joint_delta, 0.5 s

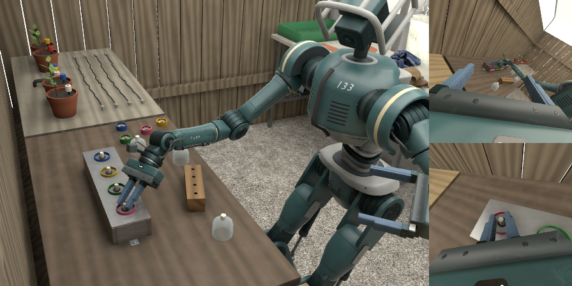R joints 50 3 -24 55 -145 49 -18, 729 -61 89, 69 43 -59, 52 -85 -1, 20. L joints -9 53 55 103 -51 82 -28, 368 434 359, 63 -78 -7, -72 -61 32, 110. Torso joints 399. Base. Camera 925 881 825, -39 -78 -50, -90 42 4

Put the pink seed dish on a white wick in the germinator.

R429584542710456609593539 L500501500500500500501500 B500500500
